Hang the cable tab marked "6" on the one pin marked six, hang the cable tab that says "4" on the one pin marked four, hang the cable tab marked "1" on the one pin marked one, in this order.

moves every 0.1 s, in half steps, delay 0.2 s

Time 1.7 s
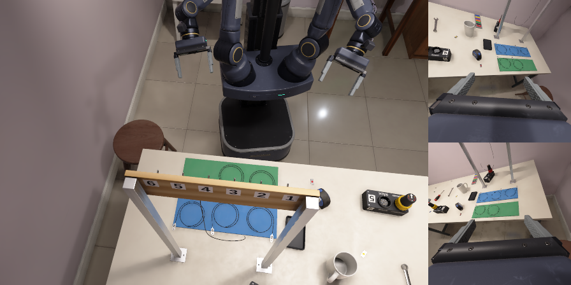C560 R476716448513557419402520498110e515681559 L602716431457560432410474534110e619675548

R500460502e500458500 L500458502e500458500
R500458500e500458500 L500458502e500458500
R500456500e500458500 L500456500e500458500
R500454500e500458500 L500454500e500458500
R500460502e500460500 L500460500e500460500
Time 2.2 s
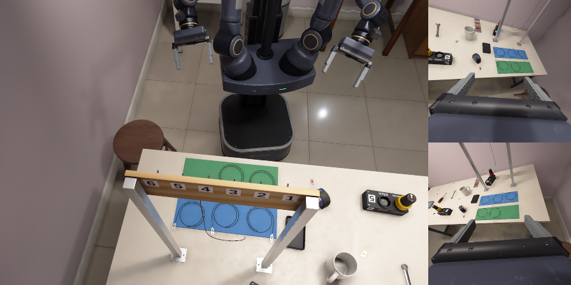C560 R477704448513557419402520498110e515670559 L602704431457560432410474534110e619663548

R500462500e500460500 L500462500e500460500
R500460500e500458500 L500460500e500458500
R500458500e500458500 L500458502e500458500
R500458502e500460500 L500458502e500460500
R500460502e500460500 L500460502e500460500
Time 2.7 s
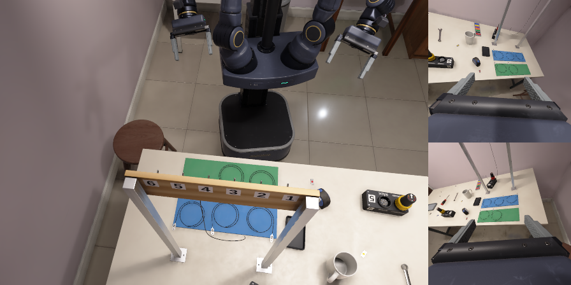C560 R476693448513557419402520498110e515658559 L602693431457560432410474534110e619652548

R500456500e500458500 L500456500e500458500
R500458500e500460500 L500460500e500458500
R500462500e498460500 L500462500e502460500
R500470502e498460502 L500468500e502460500
R500478502e498466502 L500478502e502466500
